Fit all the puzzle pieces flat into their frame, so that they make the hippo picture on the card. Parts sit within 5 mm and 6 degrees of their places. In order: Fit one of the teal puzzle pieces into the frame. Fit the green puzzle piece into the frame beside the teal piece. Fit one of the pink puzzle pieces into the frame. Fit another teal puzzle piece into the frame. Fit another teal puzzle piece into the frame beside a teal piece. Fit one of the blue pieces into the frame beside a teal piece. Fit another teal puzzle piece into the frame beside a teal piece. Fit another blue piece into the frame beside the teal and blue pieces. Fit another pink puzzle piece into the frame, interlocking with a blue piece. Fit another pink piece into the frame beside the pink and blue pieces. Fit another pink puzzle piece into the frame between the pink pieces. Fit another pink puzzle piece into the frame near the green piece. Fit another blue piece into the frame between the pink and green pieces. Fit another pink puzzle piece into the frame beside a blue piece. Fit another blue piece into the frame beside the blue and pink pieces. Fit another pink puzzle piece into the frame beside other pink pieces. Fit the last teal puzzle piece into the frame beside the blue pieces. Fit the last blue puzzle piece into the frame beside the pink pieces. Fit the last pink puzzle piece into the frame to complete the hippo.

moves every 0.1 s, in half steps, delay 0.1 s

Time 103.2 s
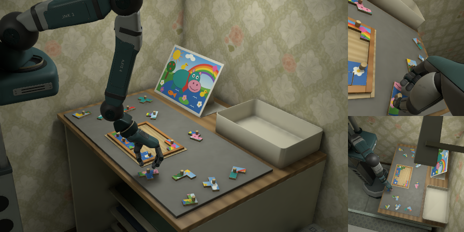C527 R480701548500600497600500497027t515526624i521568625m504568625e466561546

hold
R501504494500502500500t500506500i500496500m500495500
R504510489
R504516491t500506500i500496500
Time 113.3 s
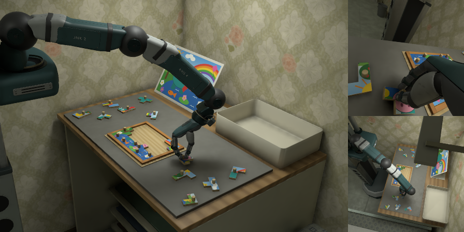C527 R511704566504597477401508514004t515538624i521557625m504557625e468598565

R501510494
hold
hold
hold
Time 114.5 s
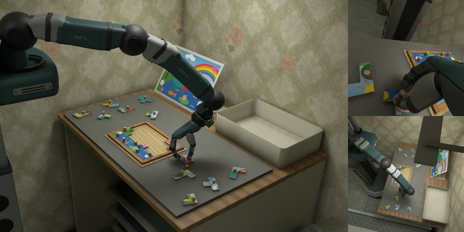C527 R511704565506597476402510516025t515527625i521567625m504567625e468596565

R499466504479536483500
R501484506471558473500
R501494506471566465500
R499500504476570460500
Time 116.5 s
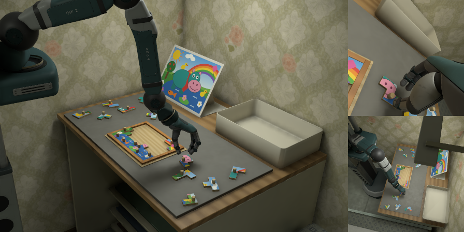C527 R512698565500600492598501520027t515526625i521567625m504568625e465558559

R500516498512518501500
hold
hold
hold
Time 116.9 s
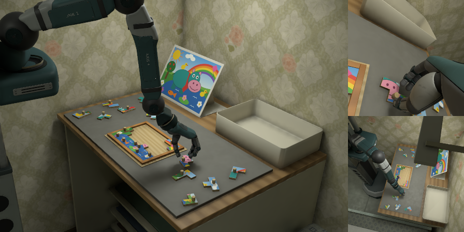C527 R512701565499600500600501508027t515526625i521567625m504568625e466562558

R498504502500500500500t500507500i500495500m500496501
R496510501502502498500
R498516502i500495500m500495500
R500518502t500506500i500495500m500494500
R500516500t500505500i500495500m500494500
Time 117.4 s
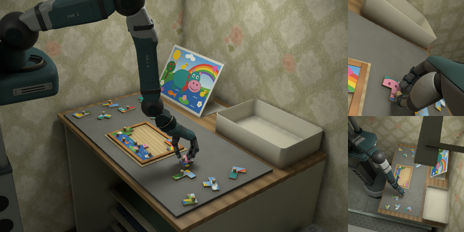C527 R512703565500600501600500507017t515532625i521563625m504564626e466564558

R500510500t500505500i500495500m500495500
Rt500505500i500495500m500494500
Rt500501500i500499500m500494500
Rm500494500
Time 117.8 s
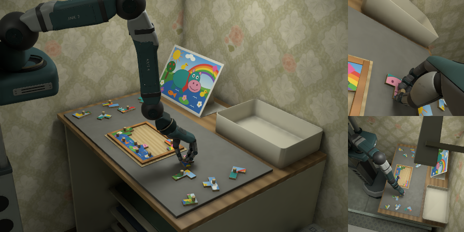C527 R512705565500600501600500507007t515536625i522558626m504557626e467566558

Rt500505498i499497499m500499499
R498496500t500507498i499495499
R496472501
R486450507500498500500m500498499
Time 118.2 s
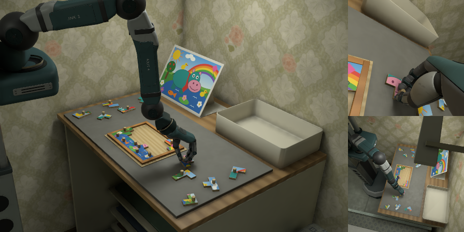C527 R511705565500600501600500507004t515537625i521557626m504555626e467566558

R453450527500492502500
R421464547498486502500
R404480557498480500500
R399496560498478500500
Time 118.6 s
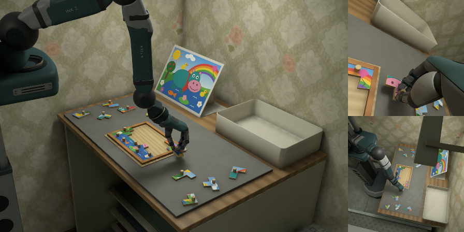C527 R499695572500600500599500515004t515537625i521557626m504555626e462554564

R399506560500478500500i500495498
R409514554500480502500
R441526537500486502500
R476536517
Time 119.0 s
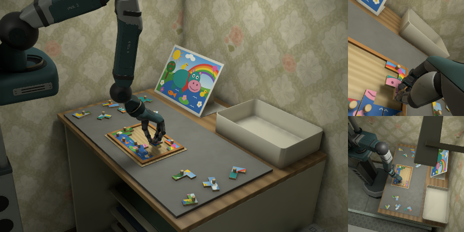C527 R479696584500600499595500530003t515537625i521556626m504555626e461557575

R494524507
R500508502
hold
hold
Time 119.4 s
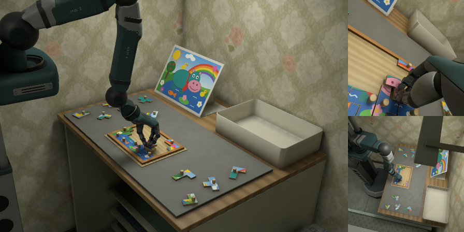C527 R478701585500600499595500532003t515537625i521556626m504555626e462560576

R500502502507508497500
R500506502513514495500
R500510500
R500512500
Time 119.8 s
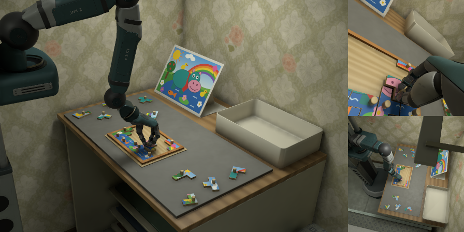C527 R477701585502600504596497526003t515537625i521556626m504555626e462562576

R498512500
R496510499
R496506499
R498504500
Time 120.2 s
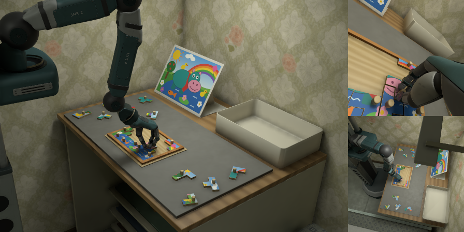C527 R477704585502600505597497525003t515537625i521556626m504555626e463565576

hold
hold
R498502500500500498500t501505499i500497499m500499499
R498502500501500496500t500502500i500499500m500499500
Rt500499500i500501500m500501500
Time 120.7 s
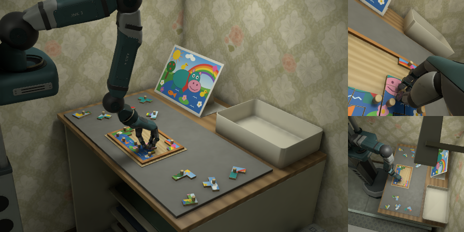C527 R477704585503600505597496526003t515537625i522556626m504555625e463566576

R500500500t500496500i500503500m500503500
R500496500t500494500i500505500m500505500
R500490498500502500500t500488500i500512500m500514500
R507476487500504500500t500491500i499509500m500511500
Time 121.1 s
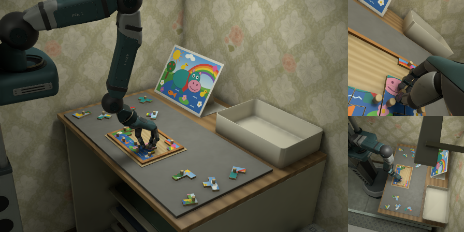C527 R477704585504600505597495526009t515534625i522559626m504558625e463566576

R514466470498508500500m500507500
R533474442496514499500
R549488412496522501500
R554496397494524501500t500500499
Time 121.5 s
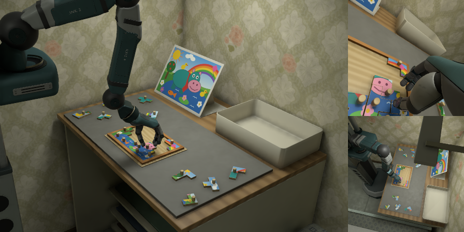C527 R481698578505600504598495519028t515526625i521568626m504568626e463560570

R555498393494522501500
R557500394493522503500
R558500392493520503500
R556500389494518501500
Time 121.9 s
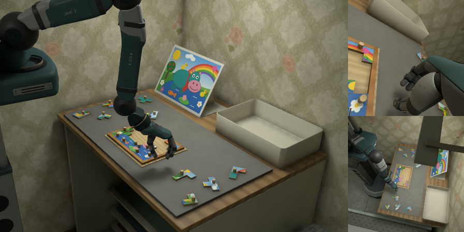C527 R494698553503600499600497500027t515526624i521568626m504568626e465558548

R556500389494518501500
R556498391493516503500
R554498391493514503500
R553500393495512503500
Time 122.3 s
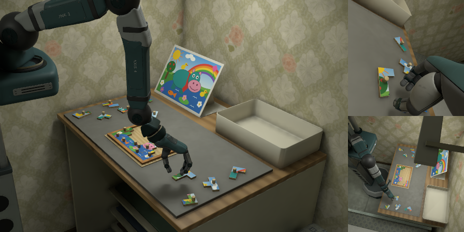C527 R505698533501600495599498489027t515526624i521568626m504568626e464559537

R552502401495510503500
R539510420496508501500
R524518446498506502500
R512512472
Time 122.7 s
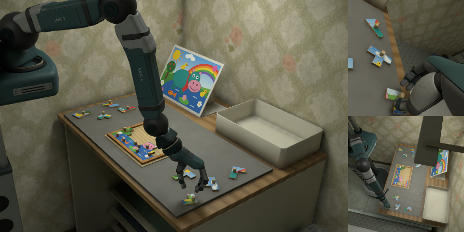C527 R516699512498600492598500481027t515526624i521568626m504568626e463562527

hold
hold
hold
R502506500t500504501i500494500m501494500
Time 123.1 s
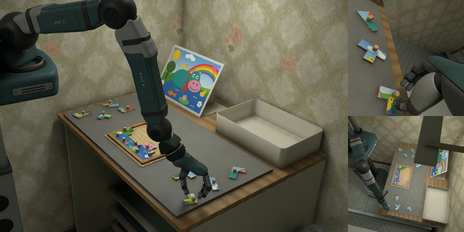C527 R518701509498600491598501480027t515526624i521568626m504568626e463565525

R502512500
R502516500i500494500m500494500
R500518502t500505500i500493500m500494500
R500514502t500506500i500494500m500494500
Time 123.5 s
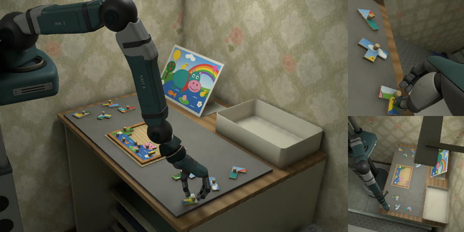C527 R518703509498600491598501480019t515529625i521562626m504563626e463567525

R500508500t500506500i500493500m500494500
R500504500t500506500i500493500m500494500
R500502500t500501499i500497499m500494499
Rt500503499i500496498m500499499
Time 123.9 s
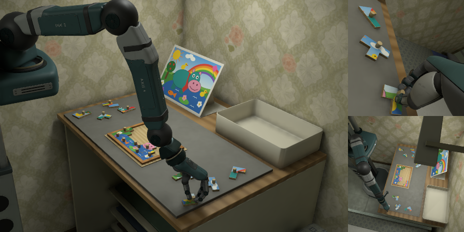C527 R518705509498600491598501480007t515534625i521556627m504556626e464569525

Rt501507498i500494498m500500499
R500500500500502498500i500495498
R499496496511516496500
R498492491522532494500
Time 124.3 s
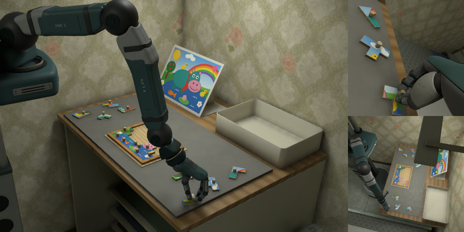C527 R518705509498600491598500479005t514535625i521555626m504554625e464569525

R496494491524538491500
R495498493522536490500
R498504498516522493500
R501510504
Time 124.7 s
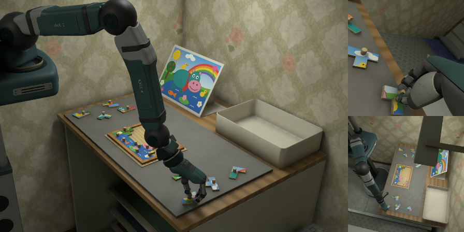C527 R518704508504600508589500455004t514535625i522555626m504554625e463568523

hold
R502502500498498500500
R502490500493492503500
R502480502491486504500
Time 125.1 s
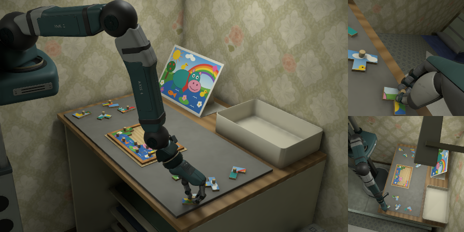C527 R518706509505599510588500452004t514536625i522555626m504554625e463570523

R502476502489482506500
R500478502489482506500
R500486502493490503500
hold
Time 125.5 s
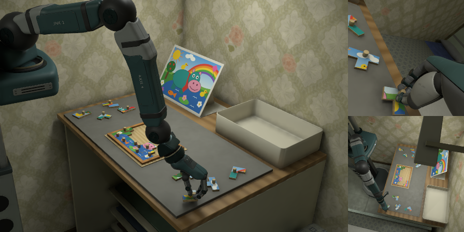C527 R518701509501600503593500464004t515536625i522555626m504555625e462565524

Rt502504499i499496499m500498499
hold
R500496502
R495480515500498500500
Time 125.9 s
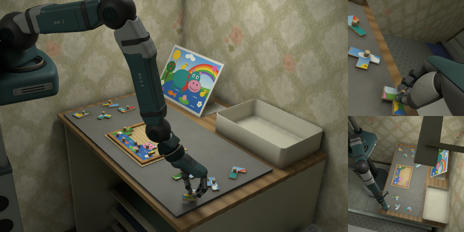C527 R518701509501600502594500465004t515536625i521555626m504554625e462564524

R487466532500494500500
R475472562500490500500
R465486589500486498500
R460496602500482498500
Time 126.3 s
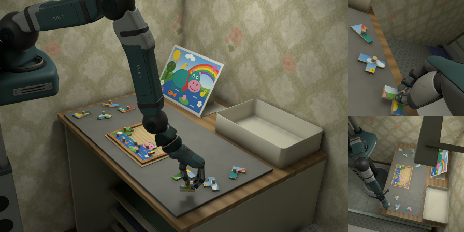C527 R515695516501600502595500469004t515536625i521555626m504554625e462558528

R459500606502480498500
R459500606502480498500t501505499
R459500606502480498500
R459500608502478498500
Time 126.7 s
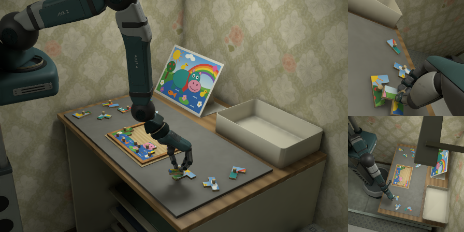C527 R506695538502600502598498483004t516536625i521555626m504554625e463555540

R458500610502476498500t501505498
R458500610502476498500
R459502608502476498500
R462508602502476500500
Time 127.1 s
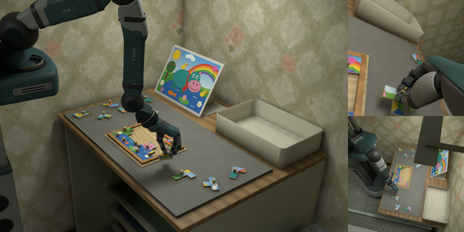C527 R496694564503600504600496502004t516536624i521555626m504554625e463555559

R466514591502478500500
R477526559502486500500
R491532523
R499522506
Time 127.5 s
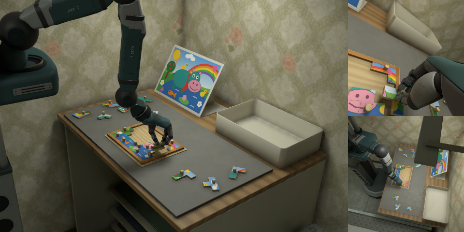C527 R490698579503600505599497515004t516536624i521555626m504554625e463558568

Rt500504499
hold
hold
hold
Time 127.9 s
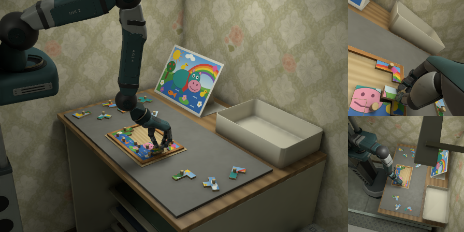C527 R489701579503600506599497516004t515535624i521555626m504554625e464561569

hold
hold
R500500502497494497500
R500500502493488494500
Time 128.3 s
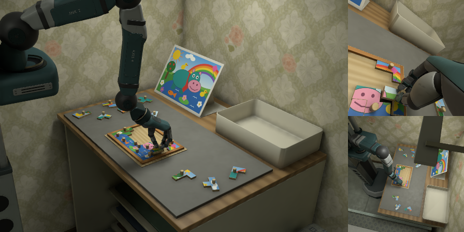C527 R489701579503600506599497516004t515535624i521555626m504554625e464561569

R500502502491486496500
R499502504491488496500
R500506502495492497500
R500510502
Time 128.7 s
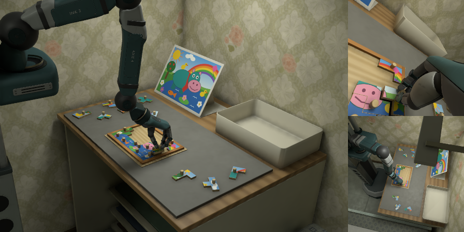C527 R489701580506600500597494526004t515535624i521554626m504554625e464562570

R500510500
R500510500
R500510498
R500508498
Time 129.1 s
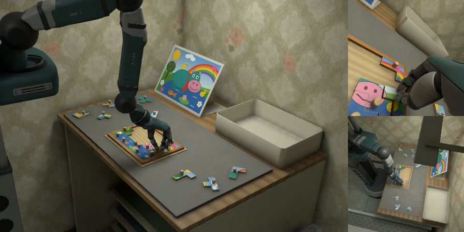C527 R490703580506600499596494526004t515535624i521554626m504554625e465565570

R498502498
R498500498
R498500498
R498502498
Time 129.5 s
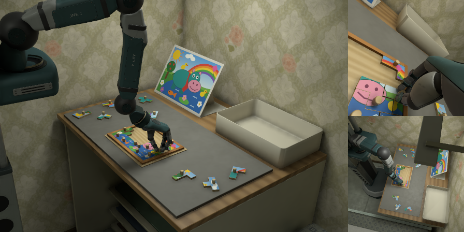C527 R489704579506600499596494526004t515535624i521554626m504554625e465565570

hold
hold
R500502498500500498500t500503499i500497499
R500502498501500496500t500501500i500499500m500499500
R498500500t500499500i500501500m500501500
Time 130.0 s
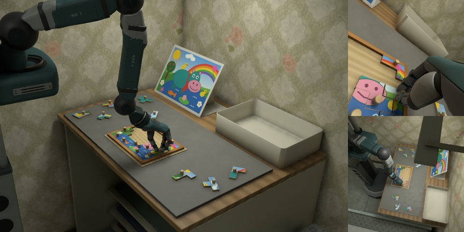C527 R489704579508600499596493526004t515535624i521555626m504554625e465566570

Rt500497500i500503500m500504500
R500498500t500495500i500505500m500506500
R500492502t500489500i500515499m500511500
R499476512500498500500t500493500i500513499m500511500
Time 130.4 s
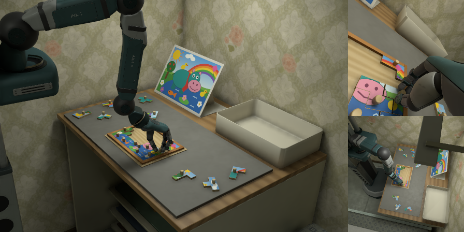C527 R489704579508600499596492526012t515532624i521558626m504559625e465565570

R498466528500494500500i500508500
R493474560500486502500i500501500m500503501
R491488592499478504500
R491496611499474504500
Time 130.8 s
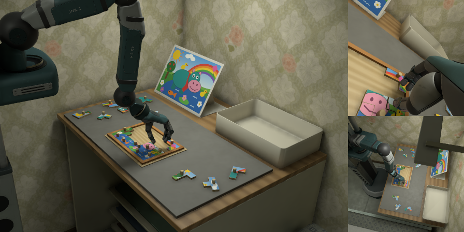C527 R488698589507600500594493534027t515526624i521568625m504568625e462560574

R488498614502474502500
R486500614502476502500
R488500614499476504500
R488500616499476504500
